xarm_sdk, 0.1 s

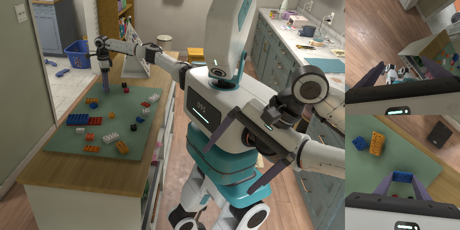R 279 -774 53, 1 0 -100, -15 -99 0, 62. L 250 285 322, 35 -25 -90, 40 -83 39, 128. Base. Camera 608 645 770, -40 -74 -53, -89 45 4
right.set_servo_cartesian([279.4, -774.0, 52.7, -179.7, -0.3, -8.6])
right.set_gripper_position(414)
left.set_servo_cartesian([249.9, 284.7, 321.7, 156.7, -10.8, 30.5])
left.set_gripper_position(850)
base.move(0.0, 0.0, 0.0)

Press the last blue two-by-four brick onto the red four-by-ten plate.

right.set_servo_cartesian([299.8, -735.1, 65.8, -179.7, -0.2, -9.9])
right.set_gripper_position(347)
left.set_servo_cartesian([249.9, 284.8, 321.7, 156.6, -10.8, 30.5])
